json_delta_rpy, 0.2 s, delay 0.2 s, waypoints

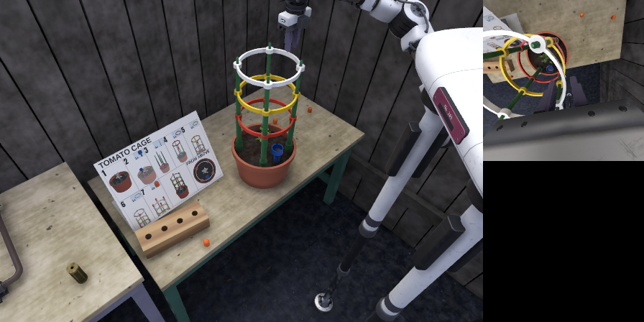R 566 457 583, 1 0 -100, 72 -69 0, 27. Base. Camera -490 553 1153, 67 5 -74, 7 -100 0

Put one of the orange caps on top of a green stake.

{"arm": {"position": {"x": 59.4, "y": -38.0, "z": -28.1}, "rotation": {"roll": 3.6, "pitch": -3.1, "yaw": -3.0}, "grip": 0.39}}
